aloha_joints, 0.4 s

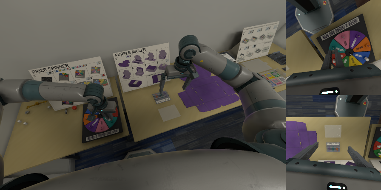R joints 53 46 -49 130 -103 115 -107, 462 -243 1019, 0 0 -100, 0 100 0, 128. L joints 75 38 -105 130 65 -80 85, 409 147 886, 0 0 -100, 20 98 0, 14. Torso joints 805. Base. Camera 125 -13 1518, 55 -9 -83, -17 -99 0
[1.311, 0.657, -1.839, 2.273, 1.132, -1.395, 1.480, 0.11, 0.921, 0.796, -0.863, 2.272, -1.795, 2.001, -1.875, 1.00, 0.805, 0.000, 0.000, 0.000]

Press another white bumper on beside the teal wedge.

[1.256, 0.653, -1.865, 2.248, 1.054, -1.373, 1.480, 0.00, 0.921, 0.796, -0.863, 2.272, -1.795, 2.001, -1.875, 1.00, 0.805, 0.000, 0.000, 0.000]
